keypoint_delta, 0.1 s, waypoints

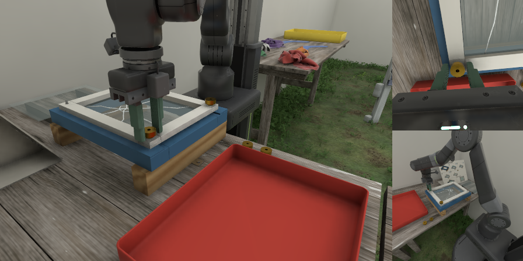R -88 218 417, 0 100 0, 60 0 80, 34. Base. Camera 336, 0 46 89, 100 -1 0

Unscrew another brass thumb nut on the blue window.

R500500500520499527479499473 B501499501
